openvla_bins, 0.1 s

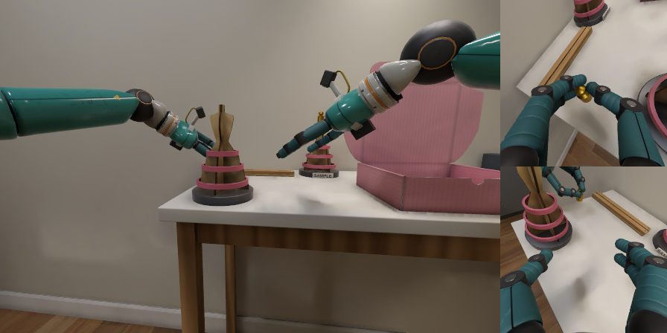R 101 -40 424, -58 44 69, 66 -24 71, 89, tips 0 -54 146, 12 52 147, -12 53 146. L -88 -28 591, 70 47 54, 34 46 -82, 5, tips 0 12 144, 12 -4 145, -12 -17 147. Base. Head 8 8. Camera 131, 0 -99 -14

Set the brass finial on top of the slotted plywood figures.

128 128 128 128 128 128 182 128 128 128 128 128 128 128 128 128 127 113 119 127 132 128 0 128 128 128 128 128 128 128 128 128 128 128 128 128 128
